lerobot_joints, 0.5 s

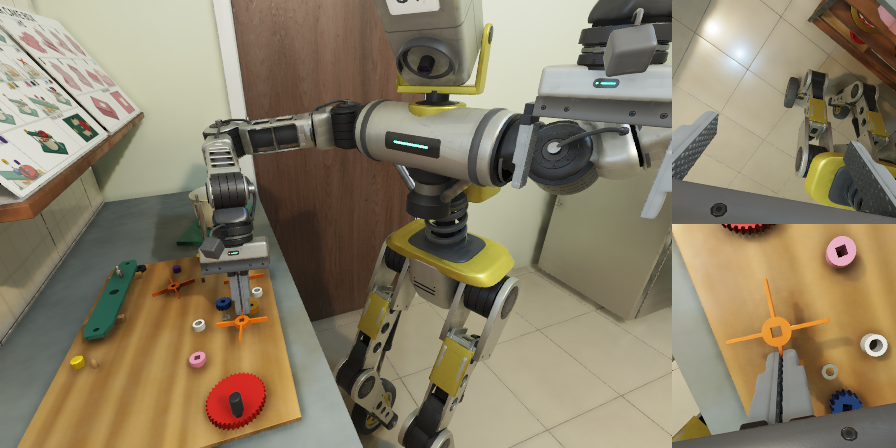R joints 83 45 -92 113 -101 71 12, 427 -113 48, 14 22 -97, 84 -54 0, 2. L joints 27 120 19 134 -36 101 -133, 195 281 309, 0 0 -100, 0 -100 0, 110. Torso joints 388. Base. Camera 613 359 441, -59 -67 -44, -74 67 -3
{"right_j1.pos": 82.8, "right_j2.pos": 44.8, "right_j3.pos": -91.6, "right_j4.pos": 113.0, "right_j5.pos": -100.7, "right_j6.pos": 71.1, "right_j7.pos": 12.1, "right_grip.pos": 2, "left_j1.pos": 27.4, "left_j2.pos": 119.6, "left_j3.pos": 19.3, "left_j4.pos": 133.8, "left_j5.pos": -36.0, "left_j6.pos": 101.3, "left_j7.pos": -132.8, "left_grip.pos": 100, "t1.pos": 387.9, "forward.pos": 0.0, "left.pos": 0.0, "turn_left.pos": 0.0}

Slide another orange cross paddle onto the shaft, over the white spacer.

{"right_j1.pos": 86.1, "right_j2.pos": 67.6, "right_j3.pos": -89.8, "right_j4.pos": 124.4, "right_j5.pos": -93.9, "right_j6.pos": 73.0, "right_j7.pos": 2.2, "right_grip.pos": 0, "left_j1.pos": 27.5, "left_j2.pos": 119.5, "left_j3.pos": 19.2, "left_j4.pos": 133.9, "left_j5.pos": -36.1, "left_j6.pos": 101.2, "left_j7.pos": -132.8, "left_grip.pos": 100, "t1.pos": 388.5, "forward.pos": 0.0, "left.pos": 0.0, "turn_left.pos": 0.0}
